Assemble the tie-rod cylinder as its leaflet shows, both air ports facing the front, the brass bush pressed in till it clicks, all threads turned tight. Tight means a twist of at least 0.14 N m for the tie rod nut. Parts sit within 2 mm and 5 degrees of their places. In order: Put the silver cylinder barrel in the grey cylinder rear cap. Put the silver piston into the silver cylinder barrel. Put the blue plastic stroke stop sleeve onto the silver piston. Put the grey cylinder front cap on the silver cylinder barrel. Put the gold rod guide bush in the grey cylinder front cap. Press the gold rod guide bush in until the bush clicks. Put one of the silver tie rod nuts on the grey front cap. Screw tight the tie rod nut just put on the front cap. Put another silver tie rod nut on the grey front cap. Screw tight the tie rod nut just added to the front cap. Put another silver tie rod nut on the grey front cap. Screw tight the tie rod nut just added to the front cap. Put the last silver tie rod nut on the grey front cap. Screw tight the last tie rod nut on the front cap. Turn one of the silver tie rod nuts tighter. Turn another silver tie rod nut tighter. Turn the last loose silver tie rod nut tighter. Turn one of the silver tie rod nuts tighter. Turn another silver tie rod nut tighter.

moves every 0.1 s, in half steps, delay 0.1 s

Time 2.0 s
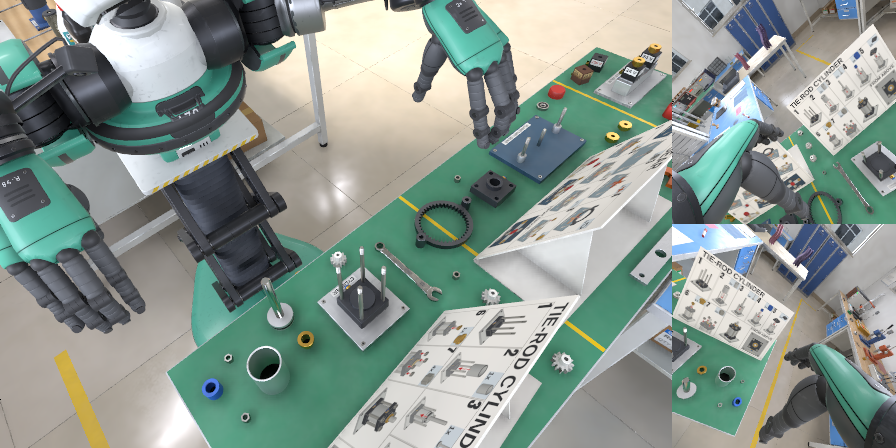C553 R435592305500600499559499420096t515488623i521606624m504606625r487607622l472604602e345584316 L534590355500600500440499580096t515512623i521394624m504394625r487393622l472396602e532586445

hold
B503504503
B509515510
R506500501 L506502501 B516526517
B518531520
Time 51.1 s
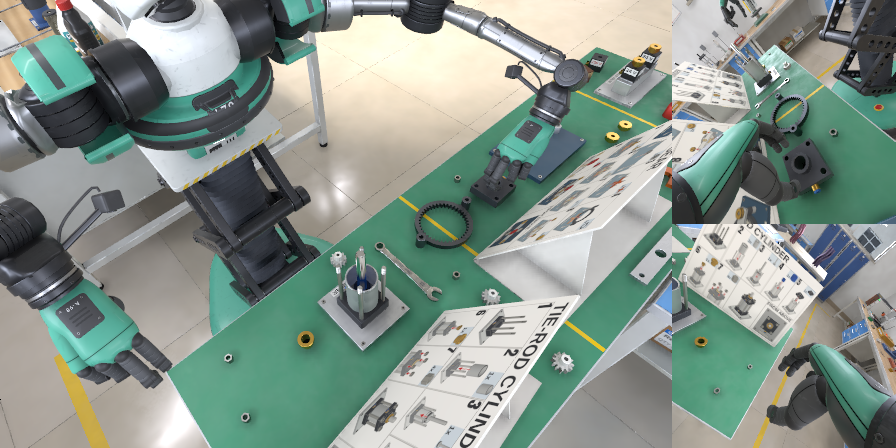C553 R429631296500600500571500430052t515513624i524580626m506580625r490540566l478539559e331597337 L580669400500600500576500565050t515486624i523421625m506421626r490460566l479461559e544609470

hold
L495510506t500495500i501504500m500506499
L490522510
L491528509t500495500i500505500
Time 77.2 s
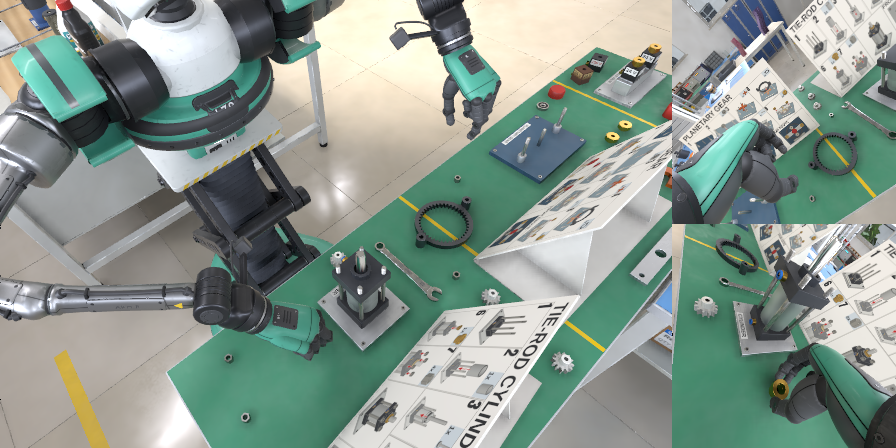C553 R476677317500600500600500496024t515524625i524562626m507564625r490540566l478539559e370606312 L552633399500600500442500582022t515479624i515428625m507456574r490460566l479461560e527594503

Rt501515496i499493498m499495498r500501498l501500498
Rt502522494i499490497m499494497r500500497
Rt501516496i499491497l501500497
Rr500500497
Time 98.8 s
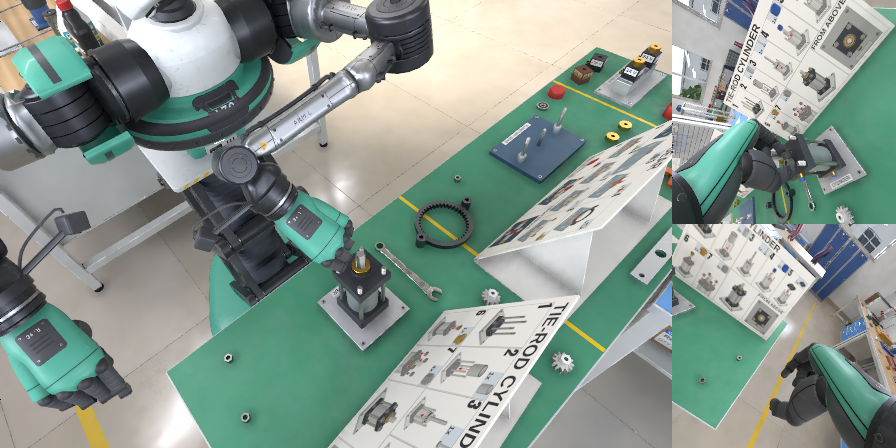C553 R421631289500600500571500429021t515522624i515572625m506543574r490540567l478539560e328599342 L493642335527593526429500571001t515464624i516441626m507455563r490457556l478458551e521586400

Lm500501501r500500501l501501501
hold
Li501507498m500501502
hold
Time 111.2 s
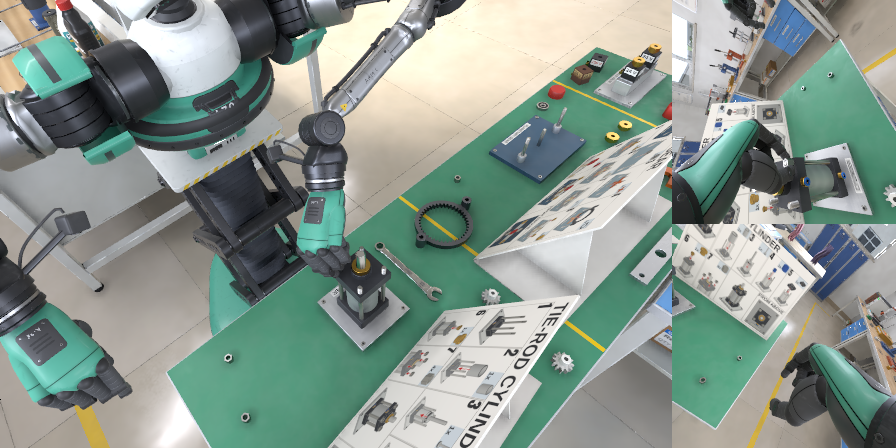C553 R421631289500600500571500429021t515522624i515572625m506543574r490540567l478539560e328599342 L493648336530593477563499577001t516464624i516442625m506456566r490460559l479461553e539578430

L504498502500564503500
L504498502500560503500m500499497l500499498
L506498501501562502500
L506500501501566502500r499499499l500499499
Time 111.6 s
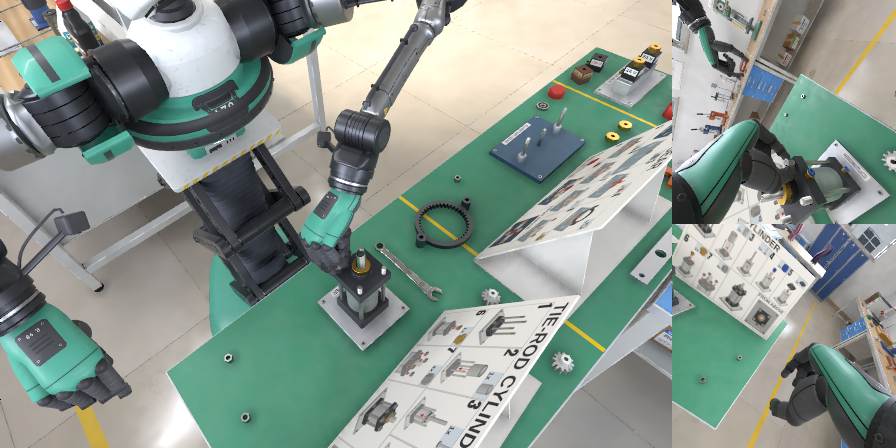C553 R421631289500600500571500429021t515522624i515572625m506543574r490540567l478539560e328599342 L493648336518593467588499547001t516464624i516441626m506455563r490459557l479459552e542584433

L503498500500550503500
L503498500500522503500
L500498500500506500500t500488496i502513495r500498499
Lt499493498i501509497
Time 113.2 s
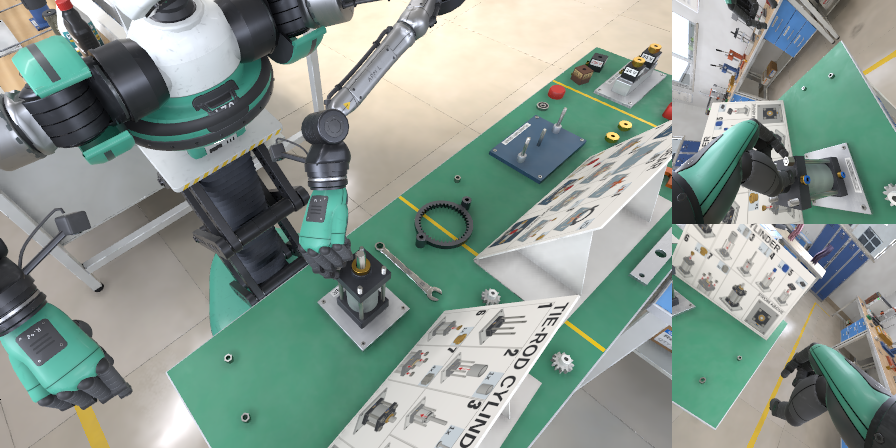C553 R421631289500600500571500429021t515522624i515572625m506543574r490540567l478539560e328599342 L493648336535593489530500595008t516469624i515436625m506455563r490458557l478459551e538578425

L496498491500388500500m500501504r500501503l500501503e438490399
L496498491500386500500t499501500i500501500m500501507r500501506l501501506e427496397
L498500494500394497500e429506410
L499502498500408497500t499501501m500500505r500501504l500500503
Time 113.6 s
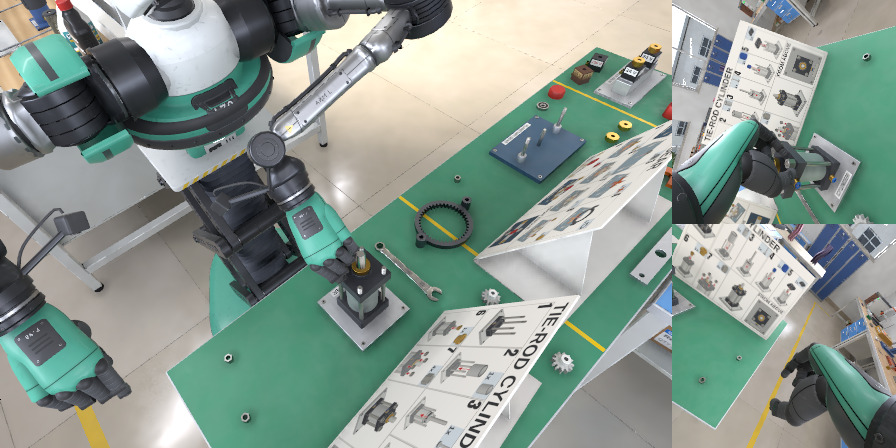C553 R421631289500600500571500429021t515522624i515572625m506543574r490540567l478539560e328599342 L493647335532593518452500588009t515470624i515436625m507457570r490460563l479460557e524578405

L500500500502438499500r500500502l500500502
L500500503503472500500m500500502r500500502
Lm500500502r500500502
L500500503
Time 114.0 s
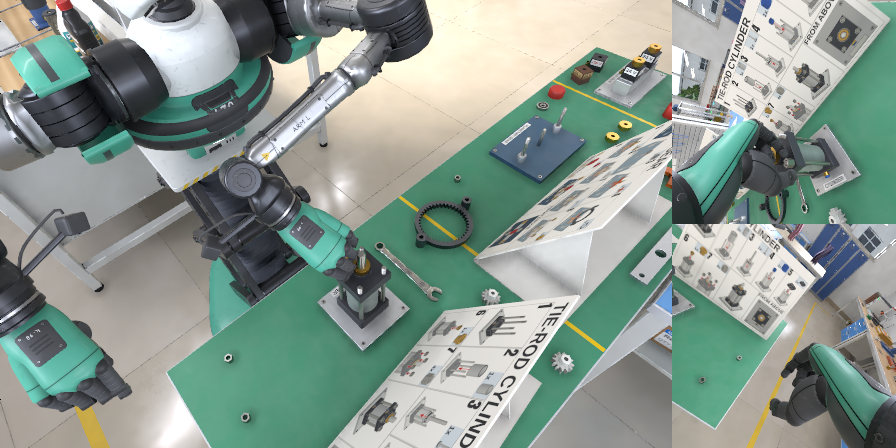C553 R421631289500600500571500429021t515522624i515572625m506543574r490540567l478539560e328599342 L492647335526593526429500571009t515470625i515436625m507457573r490460565l478460559e519580400

Lr500500501
hold
hold
L500500500500494500500t500495499i500503500l500501501
L500502500500488500500t500494499i500504500
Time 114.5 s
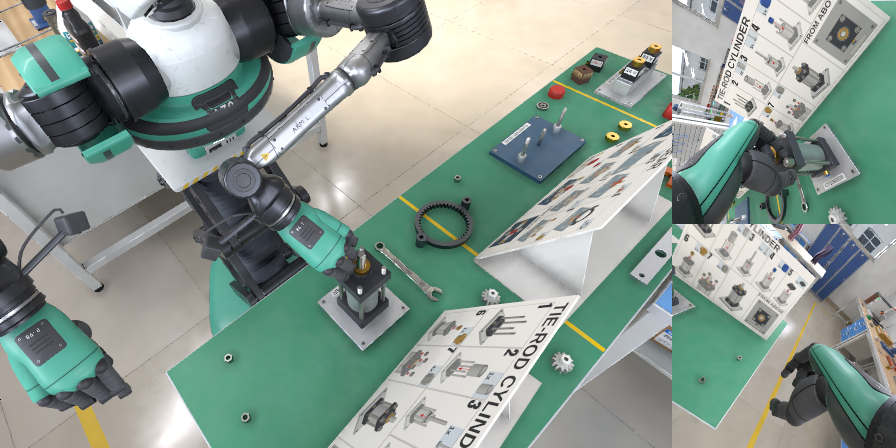C553 R421631289500600500571500429021t515522624i515572625m506543574r490540567l478539560e328599342 L492647335526593527428500569008t515470625i515437625m507457574r490460566l478461559e519580399

L502502499t500494500i500504500
Li500501500
L503500500t500497500i500499500
L503500500500504500500t500498499i500504499l501500499
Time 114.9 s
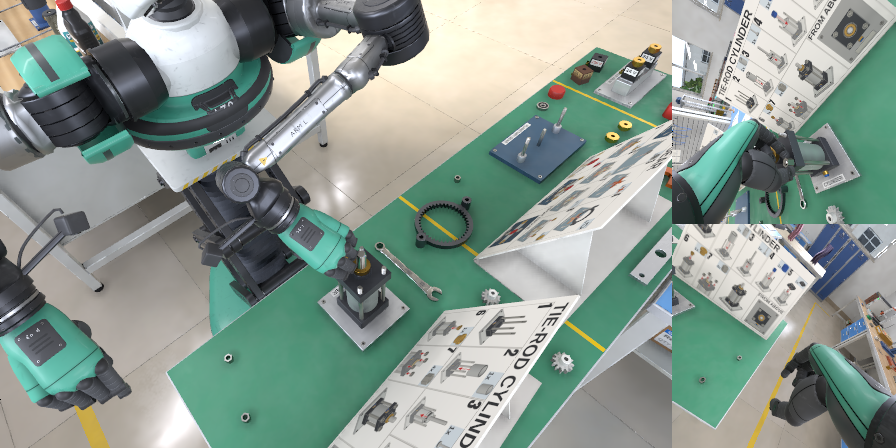C553 R421631289500600500571500429021t515522624i515572625m506543574r490540567l478539560e328599342 L492648335525593528426500567002t515465625i515438626m507457574r490460566l478461560e518581399

L503500500500518500500t501493497i502510497m500500498r500499498l501499498
L501500502500536500500t501488495i502515495m500500497r500500497l501500497
L500500503500568500500t501486495m500500497r500500497l501500497e544484547
L499500506501598502500t501487496i502510497m500500497r500500497l501500497e563478576
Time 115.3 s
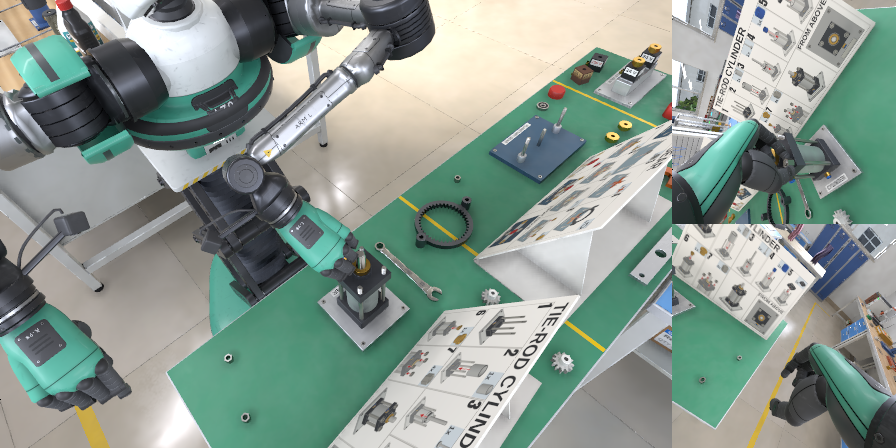C553 R421631288500600500571500429021t515522624i515572625m506543574r490540567l478539560e328599342 L493648335533592520448500585001t515465624i516442625m507456572r490460563l479461557e523579404

L500500507501614502500t501486495i502510496m500500497r500500497
L500498507498614501500m500500497r500500497l500500498e570502602
L502500506498606501500m500500497r500500497l500500498
Re498502501 L502500506501598502500i502511496m500500497l500500498e535496578
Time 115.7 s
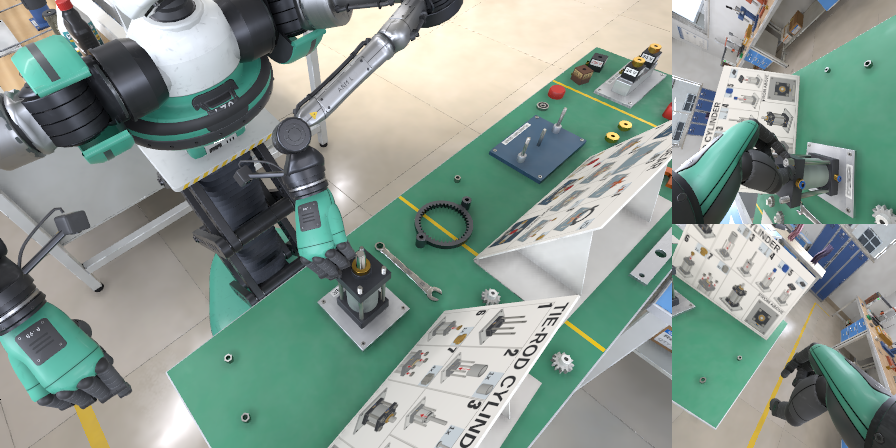C553 R421631289500600500571500429021t515522624i515572625m506543574r490540567l478539560e328599342 L493648336536593488535499594000t516464624i516441625m507456568r491460560l479461554e537579423

L504500505501588502500m500500497r500499497l500499498
L502498503501574502500
L504498502500564503500t501487496i501512496m500500497l500499498
L503498500500560503500
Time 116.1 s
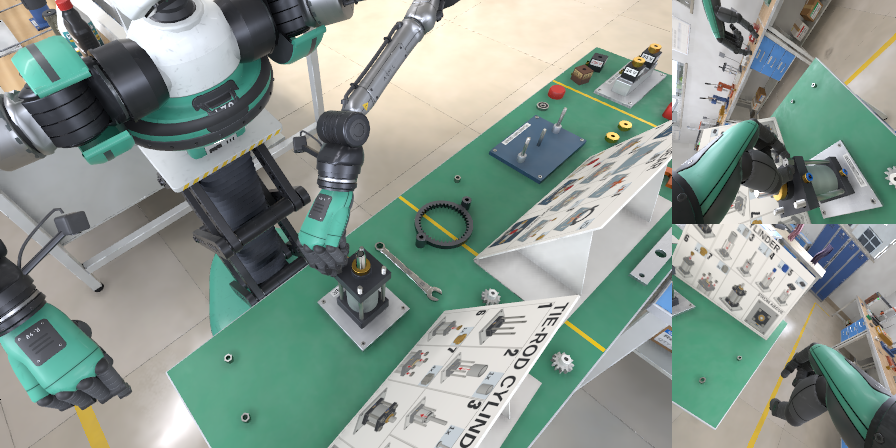C553 R421631289500600500571500429021t515522624i515572625m506543574r490540567l478539560e328599342 L493648336526593473574499567000t515464624i516441625m507456565r491459557l479460552e540578432

L503498500500564500500m500499498r499499499l500499499e518572507
L506498501500570500500
L504498502500554503500
Lr500498499
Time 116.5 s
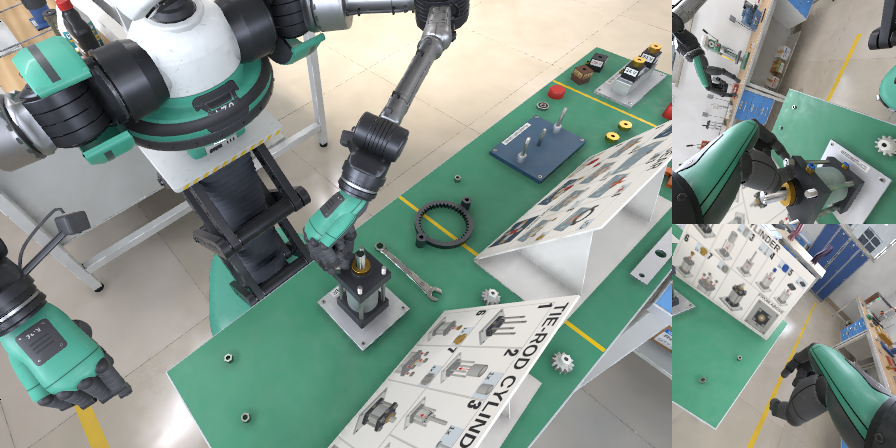C553 R421631289500600500571500429021t515522624i515572625m506543574r490540567l478539560e328599342 L493648336511593464596500528001t516464624i516441625m507455563r490459557l478459551e543591433

L499498498500506500500t500490497i502509497l500499499
Lt500495499i501505499
Lr500500501l500500501
Lt499494498m500500501
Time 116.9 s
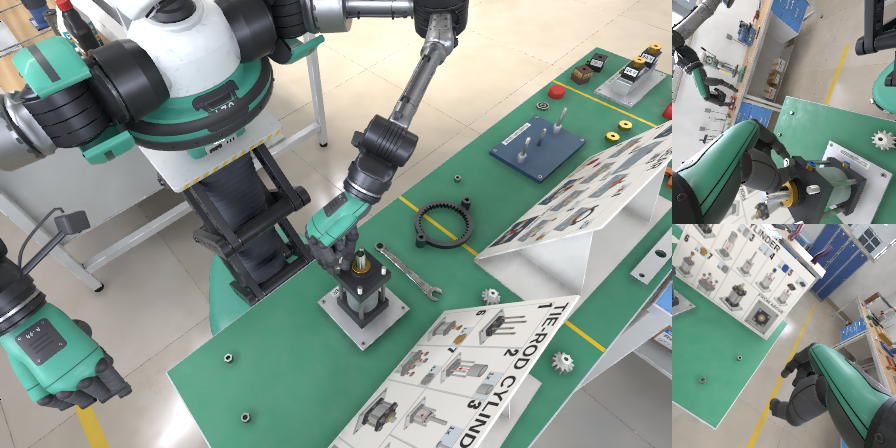C553 R421631289500600500571500429021t515522624i515572625m506543574r490540567l478539560e328599342 L493648336510593464597500526002t516465624i516441625m507455563r490457557l478458552e543592433

Li500505499
L500500500500496500500t499496499i500503499
L500498500500486500500t500499500i500501500m500500499r500500499l500500499
L500498500500472500500t500501500i500499500m500500499e500470510
L500498500502456499500t500502500i500499500
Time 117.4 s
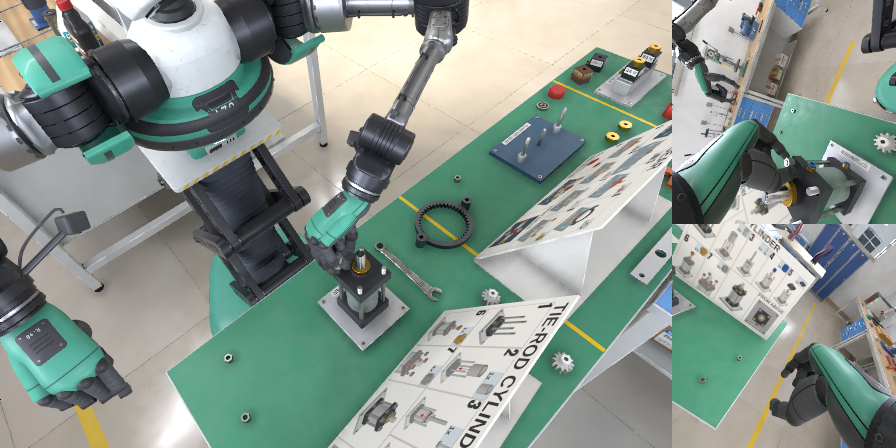C553 R421631289500600500571500429021t515522624i515572625m506543574r490540567l478539560e328599342 L493647335513593465593500536003t516466624i516440626m507455563r490457556l478458551e543589434

L497498500502444499500t500502500i500498500e490432503
L496500501500438500500t500503500i500498499
Re502498499 L496500501500434500500t500503500i500498499e491474487
L496502498500430500500
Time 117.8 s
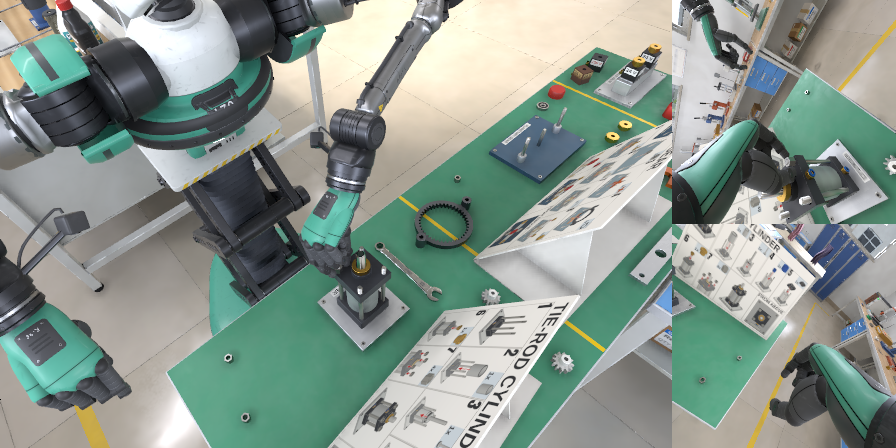C553 R421631289500600500571500429021t515522624i515572625m506543574r490540567l478539560e328599342 L493647336527593475569499572007t516468624i516437625m507455563r490458556l478459551e541579432

L496500495497424500500
L495496494497414500500
L495496494497400500500t500501500m500501505r500501502l501502502e461496420
L497498492499390498500m500501506r500502506l501502505e445492404
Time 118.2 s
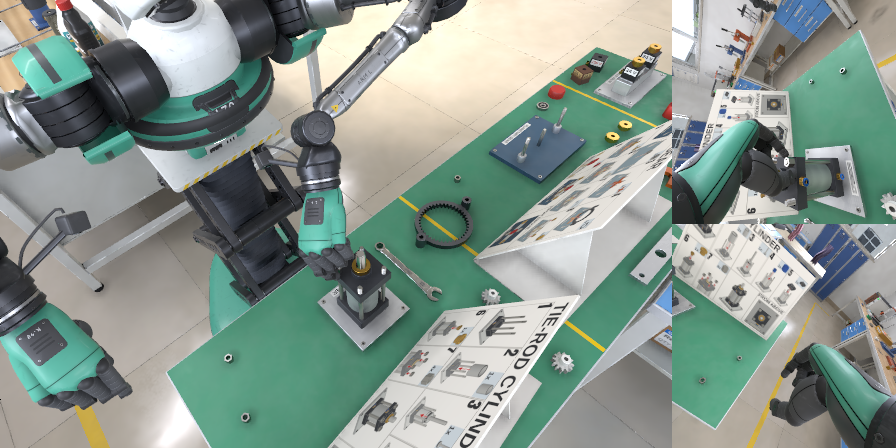C553 R421631289500600500571500429021t515522624i515572625m506543574r490540567l478539560e328599342 L493647335537593499502500600009t516470624i516436625m507456565r490458557l478460552e536579421

L497500492500386500500t499501500r500500505l501501504e431496399
L498500494500392500500t499500500r500501503l500501503e428504409
L499500498502404499500m499500502r500500502l500500502
L498500501502434499500m499500502
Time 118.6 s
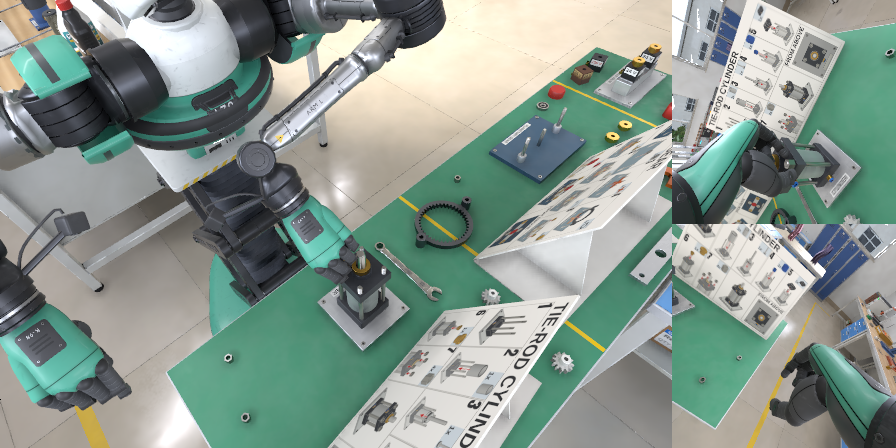C553 R421632289500600500571500429021t515522624i515572625m506543574r490540567l478539560e328598342 L493647335528593524435500576009t515470624i516436625m507457569r490459562l478461556e522579402

L498500504502470499500r500499503l501500502
L500500503m500500502r500500502
Lm500500502r500500502l500500502
Lm500500502l500500502
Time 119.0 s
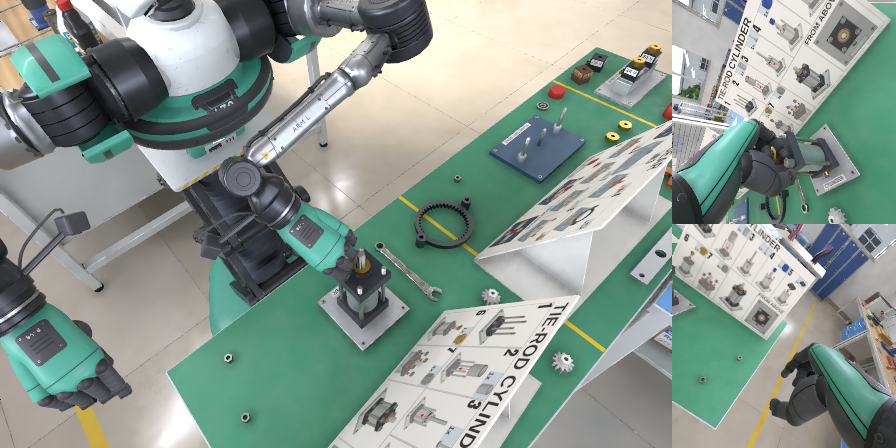C553 R421631289500600500571500429021t515522624i515572625m506543574r490540567l478539560e328598342 L492647335527593526429500571009t515470624i516436625m506457572r490459565l479461559e520581400

Lm500500502r500501502
Lm500500502
Lr499501502
Li499498500
L500500500500496500500t500495500i500503501
L500502500500490500500r500499500
L502502499500490500500t500495500i500504500
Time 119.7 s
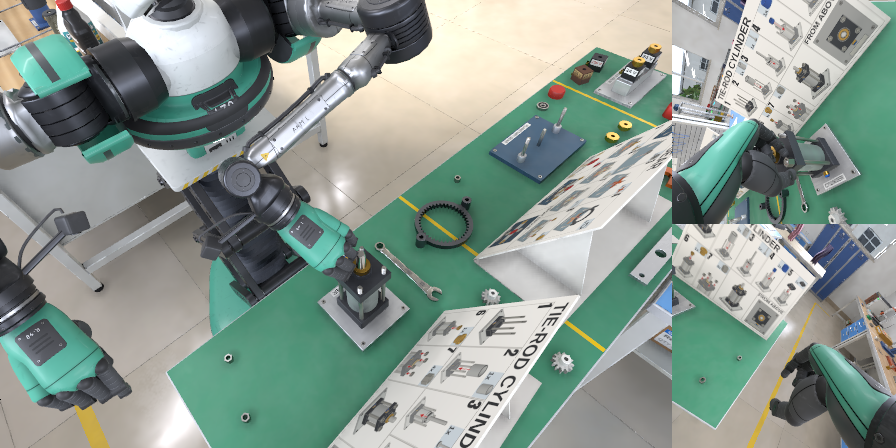C553 R421631289500600500571500429021t515522624i515572625m506543574r490540567l478539560e327598342 L492648335526593527427500568005t515467624i516437626m506457574r490460567l479461560e519581399

Lt500495500i500507500
L504500499t500496500
Lt500499500i500502500
L501500502501510502500t500494498i501506497r500500499l500500499
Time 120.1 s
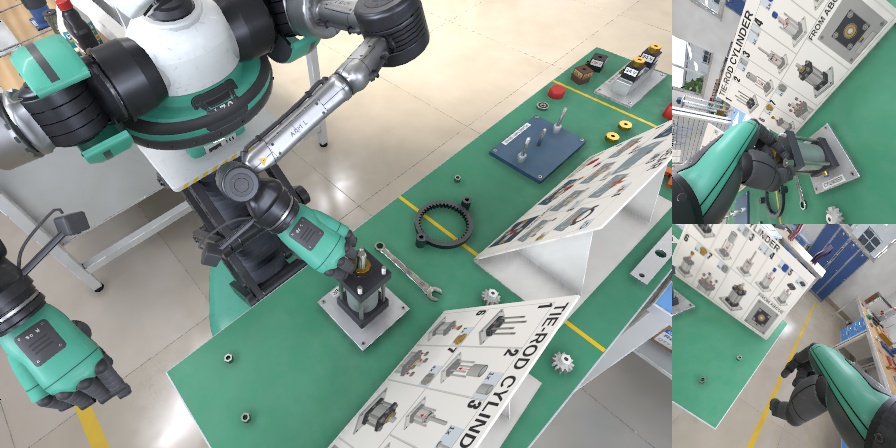C553 R421631289500600500571500429021t515522624i515572625m506543574r490540567l478539560e327598342 L492648335526593528426500567002t515465625i515440627m506457574r490460566l479461560e518581399

L501502502501528502500t501488495i502511495m500500497r500500497l501500497
L501502502500558500500t501485494i502514494e536482538
L501500504500588500500t501488495i502511496m500500497r500500497
L499498506500608500500t502485495m500500497r500500497l501500498
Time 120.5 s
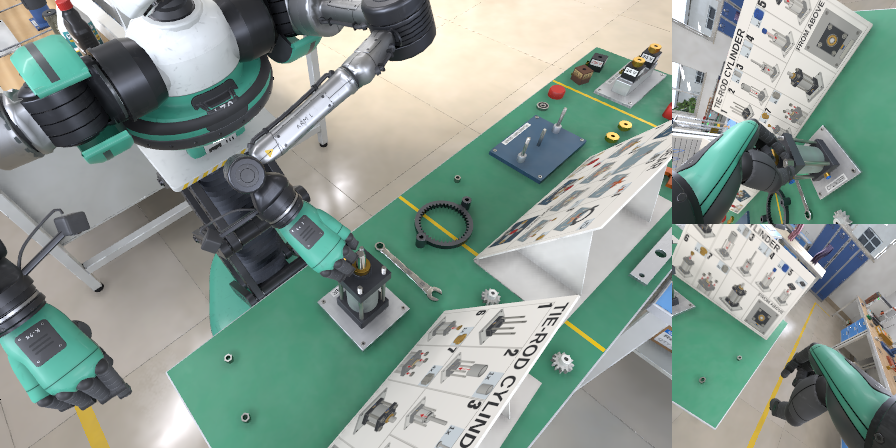C553 R421631289500600500571500429021t515522624i515572625m506543574r490540567l478539560e328599342 L493648335534592516458500591001t515465624i516442625m506457571r490460563l479461557e526579406

L500498507501616502500i502511496m500500497l501500498e570496600
L502498506501610502500t501484495m500500497r500500497l500500498
L502500506498602501500m500500497r500500497l500500498e547504587
Re502508499 L502500506498594501500t500486495m500500497l500500498e528492569
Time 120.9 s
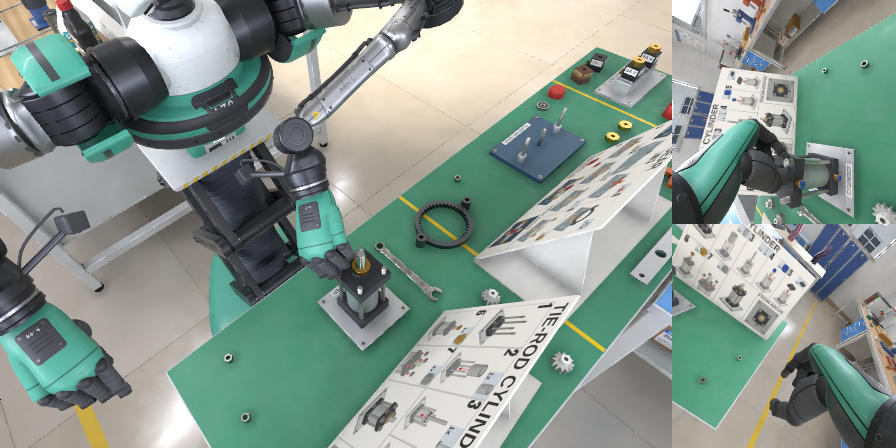C553 R421631289500600500571500429021t515522624i515572625m506543574r490540567l478539560e328599342 L493648336536593487537499593000t516464624i516442625m506456568r490460560l479461554e538579425

L504500505500580503500m500500497r500499497l500499498
L506498501500566503500
L504498499501560502500m500499497l500499498
L503498500500562500500e516560508
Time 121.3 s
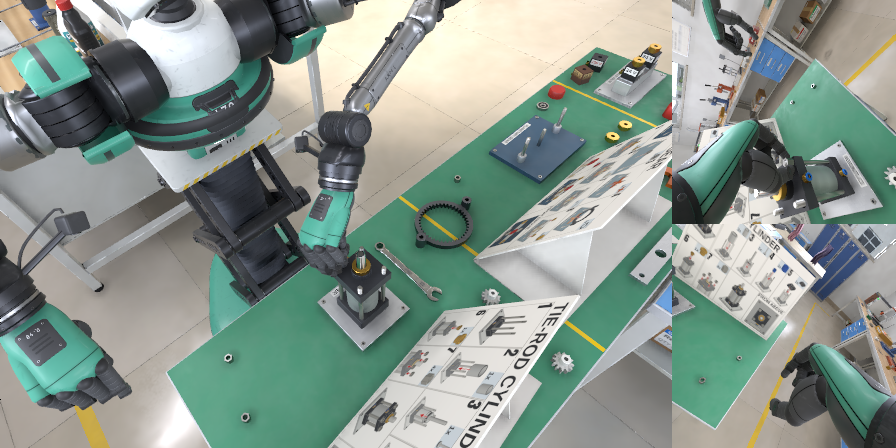C553 R421631289500600500571500429021t515522624i515572625m506543574r490540567l478539560e328599342 L493648336525593473575499566000t516464624i516441625m507456565r490459558l478460552e541579433

L504498499500570503500r500499499l500499499e518590504
L504498499500564503500
L502498499500536503500
Li502513496r500499499
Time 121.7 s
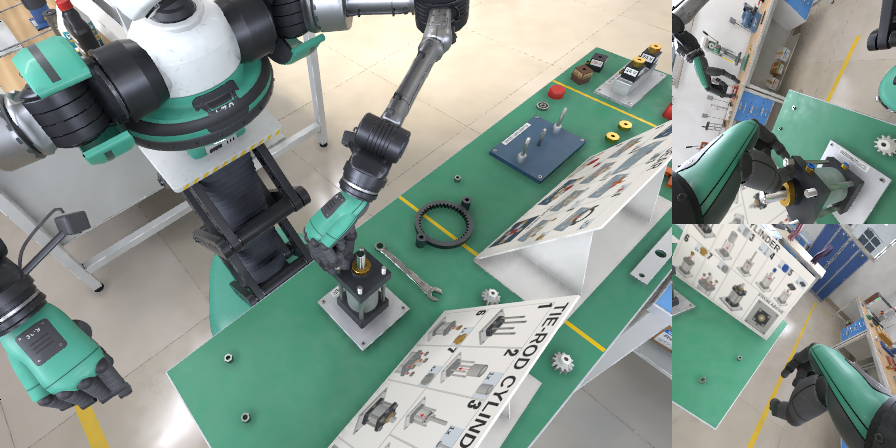C553 R421631289500600500571500429021t515522624i515572625m506543574r490540567l478539560e328599342 L493648336511593464596500527001t516464624i516441625m507455563r490459557l478459551e543592433

hold
hold
L500496500500490500500t500492498i501508498
L500494500500474500500t500499500i500501500
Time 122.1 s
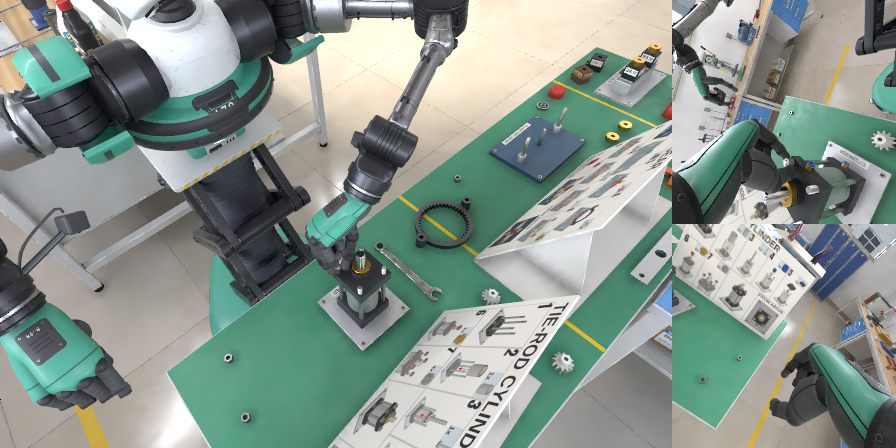C553 R421631289500600500571500429021t515522624i515572625m506543574r490540567l478539560e328599342 L493648336510593464596500527001t516464624i516441625m507455563r490458556l478459551e543592433

L499496498499458498500t500501500i500499500e496448508
L499498498499444498500t500502500i500499500
L497498500500438500500t500502499i500499499
Re500498500 L496500501501436502500t500503500i500499499e492474489
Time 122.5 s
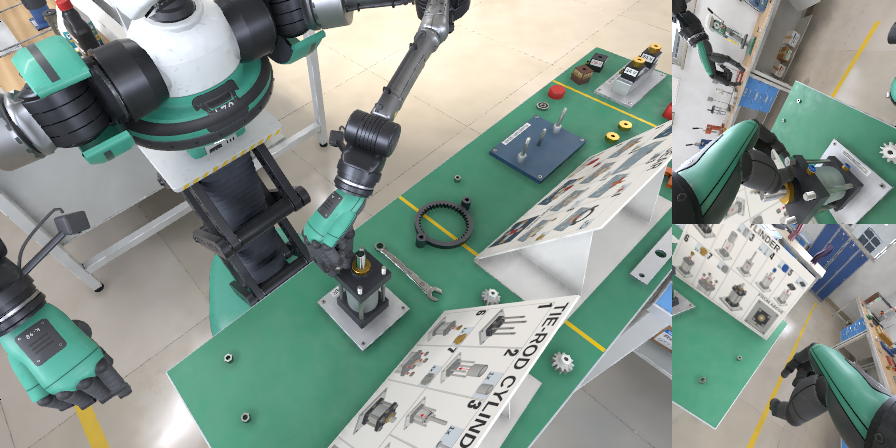C553 R421631289500600500571500429021t515522624i515572625m506543574r490540567l478539560e328599342 L493647335524593471579499562004t516466624i516438626m507455563r490458556l478459551e541580433

L494500499500432500500t500502500i500499499
L498500497498426501500
L496496495497416500500
L495498494499402498500t500501500m500500502r500501502l500501501
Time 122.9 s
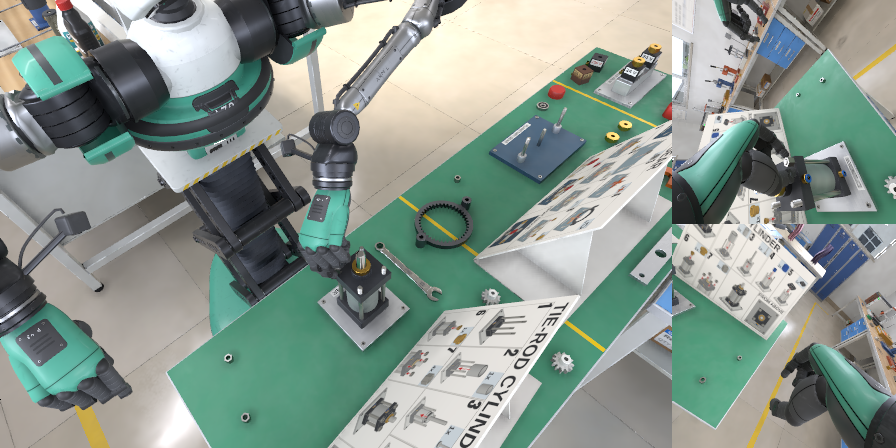C553 R421631289500600500571500429021t515522624i515572625m506543574r490540567l478539560e328599342 L493648336533593485543500590007t516468624i516437625m507455563r490458556l478459551e539580426

L495498494499390498500t500502500m500503504r500502506l501503503e446494403
L497500492500386500500t499502500i499500500m500501507r500500505l501502505e433496398
L498498494499392498500i499500500m500500504r500501503e429504406
L498500497502402499500m500500503r500500502
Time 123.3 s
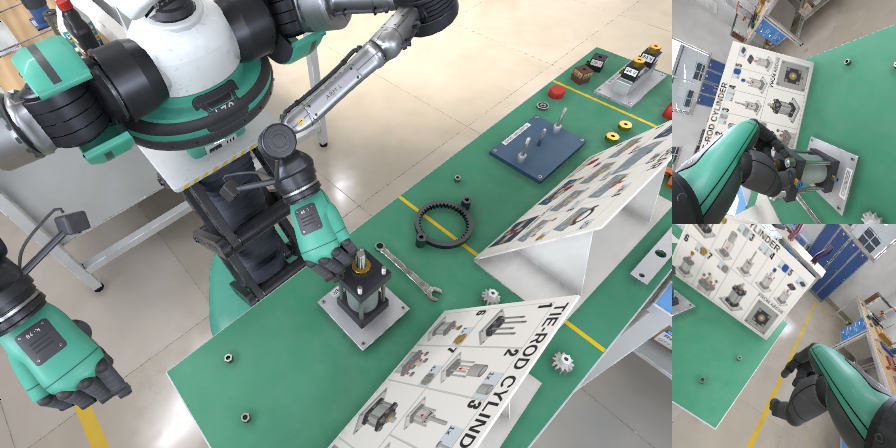C553 R421631289500600500571500429021t515522624i515572625m506543574r490540567l478539560e328599342 L493647335534593513466500594008t515469624i515437625m507457568r490459561l479461555e526579407

L500500500502426499500m500500502r500500502l500500502
L500500503502464499500r500500502
L500500503502490499500m500500502r500500502l500500502
Lm500500502r500500502l500500502
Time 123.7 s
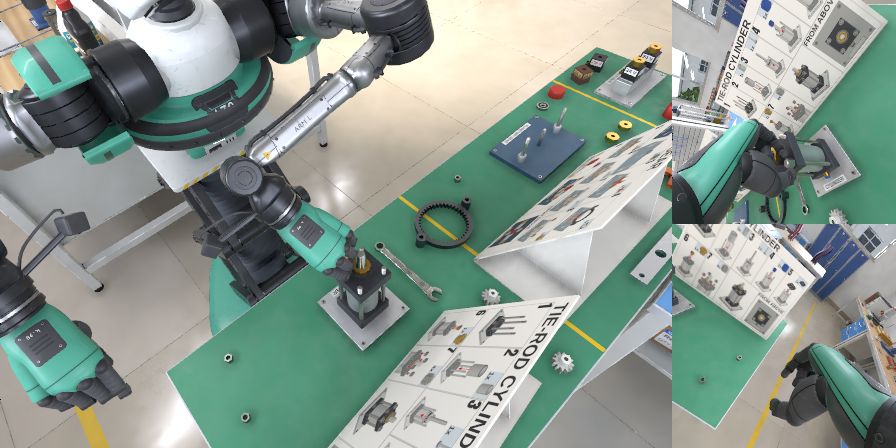C553 R421632288500600500571500429021t515522624i515572625m506543574r490540567l478539560e328599342 L492647335527593526430500571008t515470624i515436625m507457570r490459563l479461557e520582400

Lm500500502
Lm500500502r500500502
Lm499500502
hold
Lm500499501
L500500500500496500500t500496500i500504500m500499501
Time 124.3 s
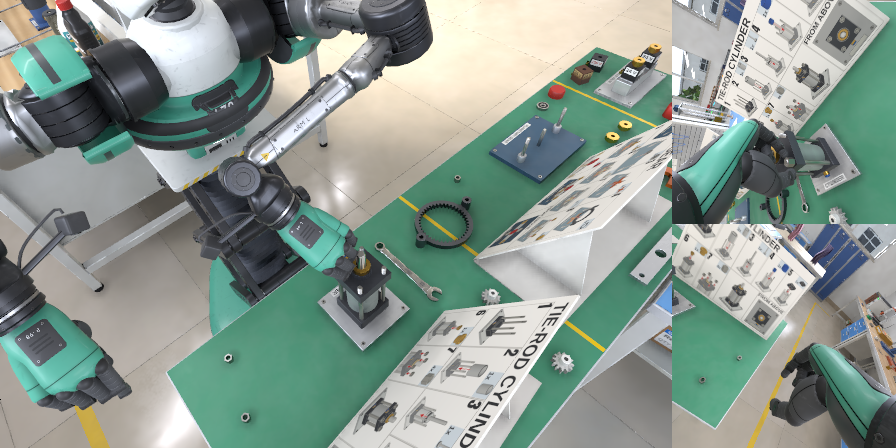C553 R421631289500600500571500429021t515522624i515572625m506543574r490540567l478539560e327599342 L492647335527593526429500571008t515470624i515436625m506457573r491460566l479461559e520582400

L500502500500490500500
L502504499500490500500
Lt500497500i500499500
L502502499t500497500
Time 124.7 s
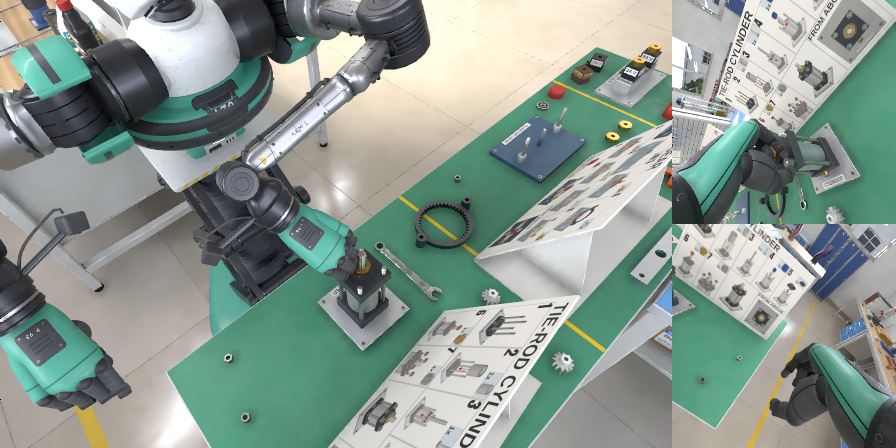C553 R421631289500600500571500429021t515522624i515572625m506543574r490540567l478539560e327599342 L492648335526593528426500567003t515466624i515439625m506457574r491460566l479461559e519583399

hold
L503500500501508502500t500500499i500502500
L501500502501524502500t501495498i501507498m500500499r499500499l500500499e513488515
L501500502500550500500t501490496i502512496m500500497r499500497l501500497
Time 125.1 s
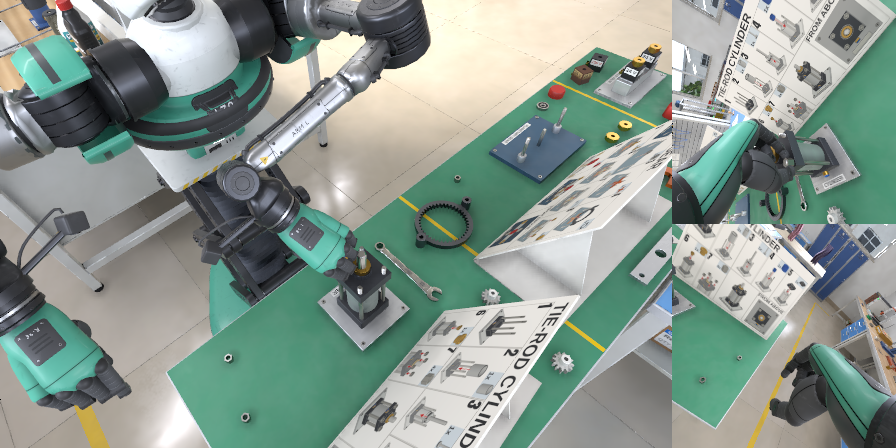C553 R421631289500600500571500429021t515522624i515572625m506543574r490540567l478539560e327599342 L492648335528592526431500573002t515465624i516439625m506456574r490460566l478461559e520582400

L501500504500582500500t501487496i502513495
L499500506501606502500i502511497m500500497r500500497e567486582
L500498507501614502500m500500497r500500497l501499498
L502498506498610501500t501486496i502509497m500500497l501499498e562504598
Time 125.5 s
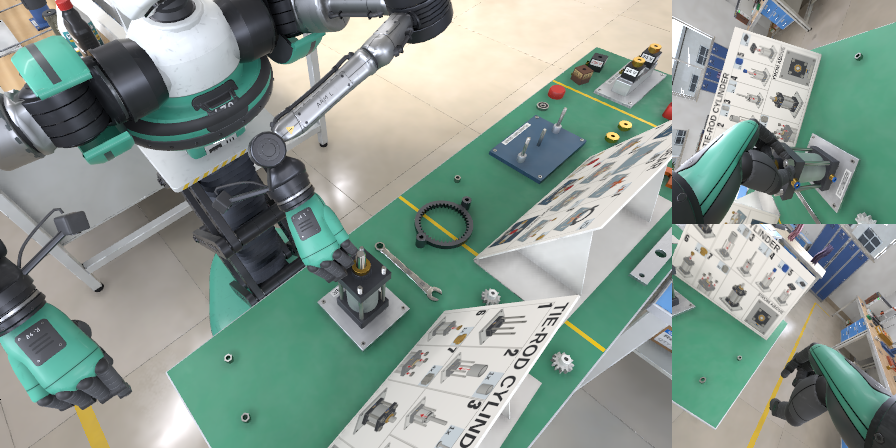C553 R421631289500600500571500429021t515522624i515572625m506543574r490540567l478539560e328599342 L492648335538593499505499600001t516465624i516442625m506456570r490460561l479460555e533579415

L504500505498602501500m500500497r500500497l500499498
Re501498502 L504500505501594502500m500500497r500499497l500500498e530492572
L504500505501582502500
L504500502500570503500i501511496m500500497r500499497l500499498
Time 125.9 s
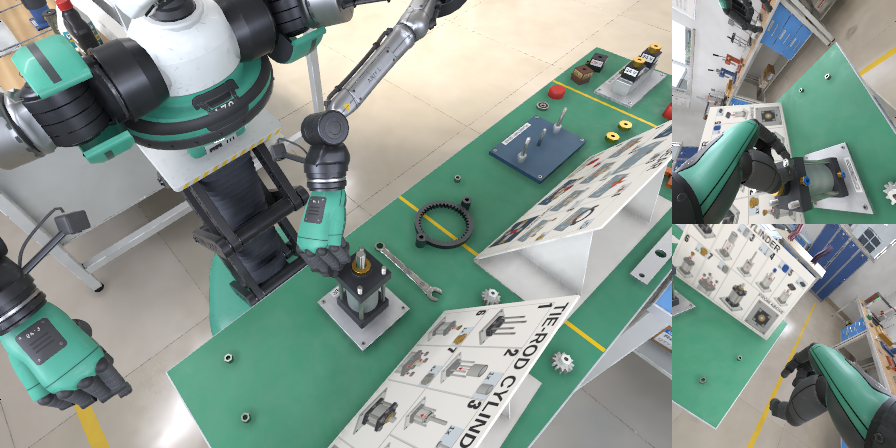C553 R421631289500600500571500429021t515522624i515572625m506543574r490540567l478539560e327599342 L493648336531593478560499580001t516464624i517441625m506456567r490459559l479460553e540578430

L506500501500564503500
L504500499500562503500m500500497r500499498e515548514
L504498499500568500500e515578504
L504498499500566500500t500488496m500499498r500499499l500499499
